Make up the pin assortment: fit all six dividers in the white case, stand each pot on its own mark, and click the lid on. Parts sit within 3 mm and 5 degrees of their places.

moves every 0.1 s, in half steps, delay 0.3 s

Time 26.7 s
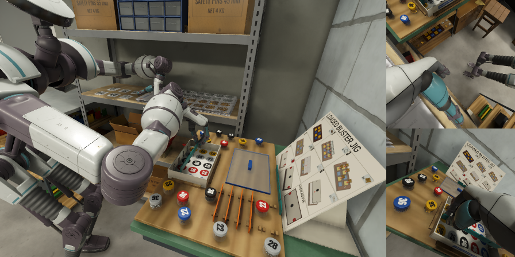C526 R510611440506600496595493468000t522550653i534568654m509568654e463578339 L430592517426567512448433553119t521514652i530370654m506370654e373559598

R500522500
R500522500
R500522500
R500518500
R500514500
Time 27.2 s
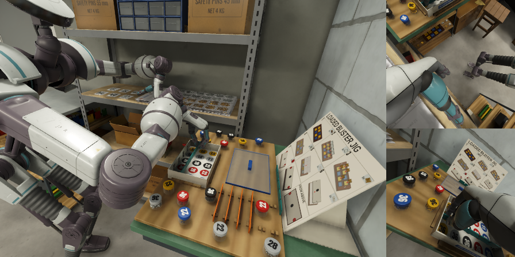C526 R510615440506600497595493468000t522550653i534568654m509568654e461581339 L430592517426567513448433553119t521514652i530370654m506370654e373559598

hold
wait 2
Rt501511496i499494498m500495497
Rt500499500i500499500m500499500
Ri500501500m500501500
hold
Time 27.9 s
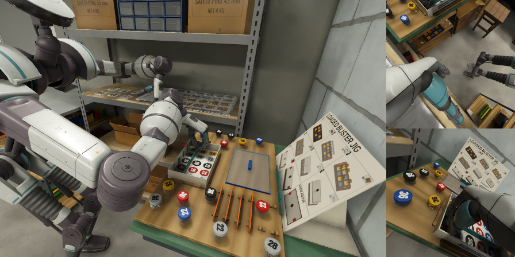C526 R510618440507600497595493468000t522550653i534568654m509568654e461583338 L430592517426567513448433553119t521514652i530370654m506370654e373559598

Rt500500499i500501500m500501500
Rt500499500i500501500m500501500
Rt500495500i500505500m500505500
Rt500492500i500508500m500507500
Rm500505500
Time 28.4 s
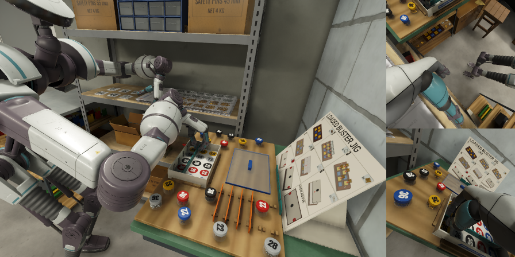C526 R510619440507600497595493468001t521548653i534569654m509569655e461583338 L430592517426567513448433553119t521514652i530370654m506370654e373559598

Rt500496500i500503500
Rt500499500i500499500
hold
hold
hold
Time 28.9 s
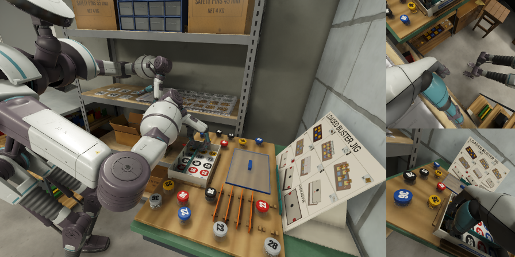C526 R510619440507600497595493468015t521540653i534576654m509576655e460583338 L430592517426567513448433553119t521514652i530370654m506370654e373559598

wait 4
R500488500e505488498
R500464500e510478498
R509436491e512466495
R521420477501498498500e510460485
R538434454498500495500e504458466
R559462431496500489500e491468446
R572488418496500487500e481476435
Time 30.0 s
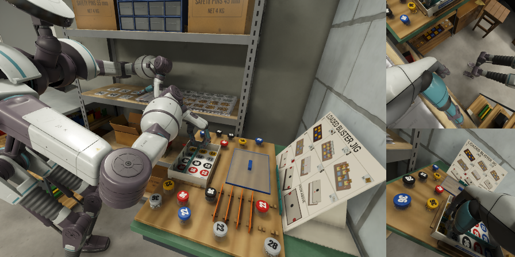C526 R511612439507600497595493468015t521540653i534575654m509576655e462579338 L430592517426567513448433553119t521514652i530370654m506370654e373559598

R580500412495500484500e476484432
R577504413496500482500e474486436
R576504415496500482500e472488439
R576504415496500482500e470490443
R577504413494500481500e470492447
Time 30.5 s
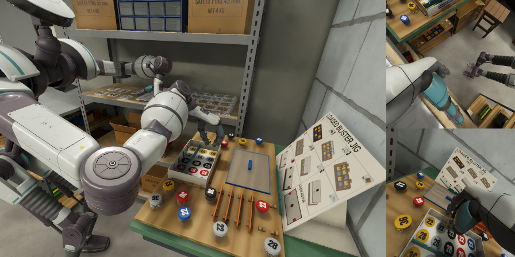C526 R526603423515599494594484469015t521540653i534575654m509576655e459571325 L430592517426567512448433553119t521514652i530370654m506370654e373559598

R575506412494500481500e471494450
R577506413495500479500e473494455
R577504413496500480500e473496460
R577504413496500480500e474496462
R575506417496500482500e478498469
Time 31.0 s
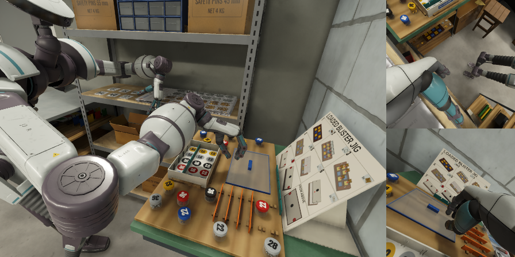C526 R545604401530595488590468470015t521540653i534575654m509576655e453568312 L430592517427567512448433553119t521514652i530370654m506370654e372559598

R573508420496500482500e483500476
R569512429496500487500
R563522442497500492500
R551528461
R538532477
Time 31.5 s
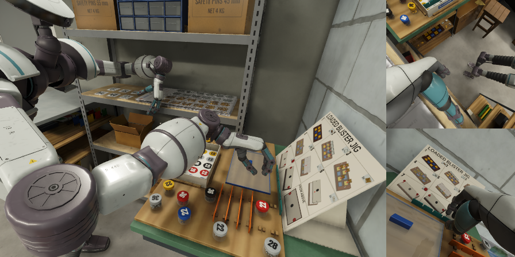C526 R564605379543589484584454472015t521540653i534575654m509576655e447567304 L430592517427567512448433553119t521514652i530370654m506370654e373559598

R525524490
R513514497
hold
R498500499501500498500
hold
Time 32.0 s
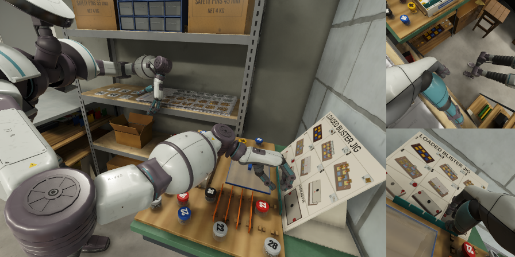C526 R576611369546587483583451473015t521540653i534575654m509576655e447569304 L430592517426567513448433553119t521514652i530370654m506370654e373559598

R500500500
R502502501t500501500m500498500
R502510501m500499500e501498503
R503520499t501509498i499497499m500496498e501502503
R506526496t500502500i500498500m500499500e502506505
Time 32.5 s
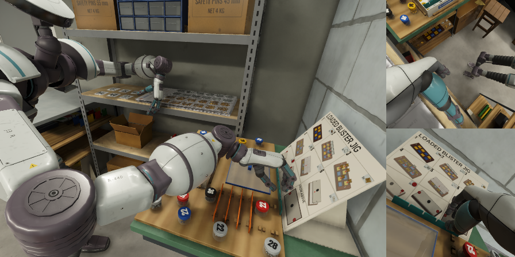C526 R576611369547587484582450472015t521540653i534575654m509576655e446570304 L430592517426567513448433553119t521514652i530370654m506370654e373559598

R506530496t500505499i500499500m500497499
R508520497t501510497i499496499m500495498
R504518500t500498501i500500501m500501501
R503512499t500502500i500499500m500499500
R499512502t499493502i501502501m500503502
